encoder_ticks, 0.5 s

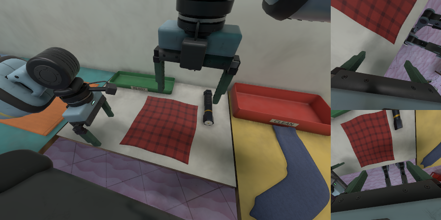R joints 150 7 -85 90 116 -98 86, 431 36 241, 0 0 -100, 0 -100 0, 110. L joints 84 67 -39 134 95 -103 -12, 375 285 70, -3 -15 -99, -96 -27 7, 110. Torso joints 295. Base. Head 17 49. Camera 223 23 412, 63 19 -75, 29 -96 0
3750,2130,1083,3076,3362,936,3027,110,3006,2810,1606,3570,3125,873,1909,110,295,0,0,2048,2242,2605

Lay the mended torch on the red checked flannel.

3749,2131,1083,3077,3362,938,3027,110,3154,2793,1450,3584,3121,877,1863,110,295,0,0,2048,2242,2605
